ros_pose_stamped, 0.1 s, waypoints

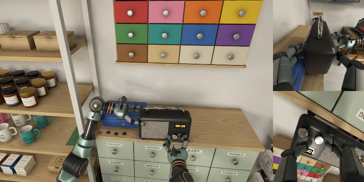R 438 -348 1059, 100 4 0, -4 87 -50, 33, tips 0 -25 145, 12 25 146, -12 25 147. L 498 -184 1128, 5 -95 -31, -100 -6 0, 82, tips 0 51 145, 12 -48 147, -12 -48 147. Camera -247 -252 1715, 86 11 -50, 12 -99 -2
right_pose: {position: {x: 0.4385, y: -0.3481, z: 1.0589}, orientation: {x: -0.198, y: 0.678, z: -0.168, w: 0.688}}
right_gripper: {position: 0.0333}
right_thumb: {thumb_x: 0.0000, thumb_y: -0.0254, thumb_z: 0.1453}
right_index: {index_x: 0.0115, index_y: 0.0253, index_z: 0.1463}
right_middle: {middle_x: -0.0115, middle_y: 0.0247, middle_z: 0.1468}
left_pose: {position: {x: 0.4983, y: -0.1840, z: 1.1276}, orientation: {x: 0.588, y: -0.555, z: 0.428, w: 0.404}}
left_gripper: {position: 0.0821}
left_thumb: {thumb_x: 0.0000, thumb_y: 0.0515, thumb_z: 0.1453}
left_index: {index_x: 0.0115, index_y: -0.0476, index_z: 0.1467}
left_middle: {middle_x: -0.0115, middle_y: -0.0477, middle_z: 0.1467}

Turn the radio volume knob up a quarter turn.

right_pose: {position: {x: 0.4330, y: -0.3492, z: 1.0589}, orientation: {x: -0.198, y: 0.678, z: -0.168, w: 0.688}}
right_gripper: {position: 0.0334}
right_thumb: {thumb_x: 0.0000, thumb_y: -0.0264, thumb_z: 0.1453}
right_index: {index_x: 0.0115, index_y: 0.0250, index_z: 0.1463}
right_middle: {middle_x: -0.0115, middle_y: 0.0242, middle_z: 0.1463}
left_pose: {position: {x: 0.4971, y: -0.1853, z: 1.1270}, orientation: {x: 0.584, y: -0.554, z: 0.431, w: 0.408}}
left_gripper: {position: 0.0814}
left_thumb: {thumb_x: 0.0000, thumb_y: 0.0521, thumb_z: 0.1454}
left_index: {index_x: 0.0115, index_y: -0.0478, index_z: 0.1465}
left_middle: {middle_x: -0.0115, middle_y: -0.0479, middle_z: 0.1466}
